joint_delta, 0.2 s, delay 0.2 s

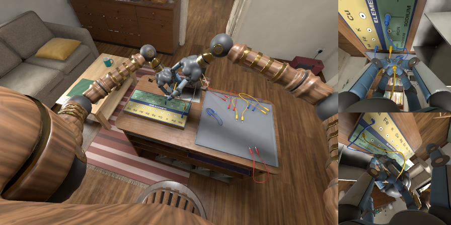R joints 26 78 -85 103 88 -64 -16, 639 157 276, 0 57 -82, 0 82 57, 0, tips 0 -7 163, 116 0 177, 0 8 163, -127 0 173. L joints 55 54 -78 97 87 -85 -97, 671 157 153, -5 -60 -80, 67 57 -47, 6, tips 0 13 178, 12 0 179, 0 -13 178, -13 1 178. Torso joints 379. Base. Camera 105 24 811, 52 17 -83, 31 -95 0

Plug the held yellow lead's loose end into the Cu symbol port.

R505498493547474498548500t500506495i500500500m500490493r498500499 L529510485554477479533494t500481489i471501480m500526482r528500481 B500500500
